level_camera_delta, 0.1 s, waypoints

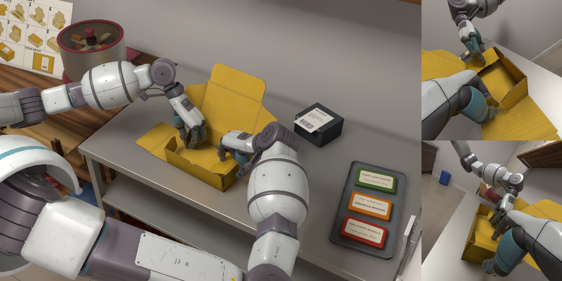R 42 1021 1041, -14 98 17, -63 -22 75, 35, tips 21 19 153, 21 95 154, 9 54 92. L -91 1062 1193, -3 100 0, -82 -3 58, 0, tips 22 -49 153, 26 -66 153, 6 -64 152. Base. Camera 1085, -1 66 75, 100 2 0

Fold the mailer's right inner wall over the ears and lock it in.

R498508506496500498492t500506500i500495500m500500497 L498519502500501504500t503472488i503518492m500504498 B500500500
